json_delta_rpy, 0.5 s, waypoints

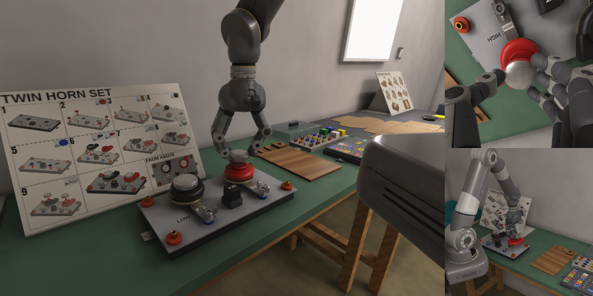R 430 277 115, 1 1 -100, -4 100 1, 48, tips 0 -34 175, 30 26 177, 0 38 179, -30 26 177. Camera -110 383 327, 93 -10 -36, -11 -99 0

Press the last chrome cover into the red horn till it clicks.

{"arm": {"position": {"x": -10.2, "y": 4.3, "z": -4.1}, "rotation": {"roll": 0.1, "pitch": 0.5, "yaw": -1.0}, "grip": 0.22, "thumb": {"thumb_x": 0.0, "thumb_y": 9.5, "thumb_z": -2.5}, "index": {"index_x": 0.0, "index_y": -0.2, "index_z": 0.0}, "middle": {"middle_x": 0.0, "middle_y": -14.9, "middle_z": -3.0}, "ring": {"ring_x": 0.0, "ring_y": 0.7, "ring_z": -0.1}}}
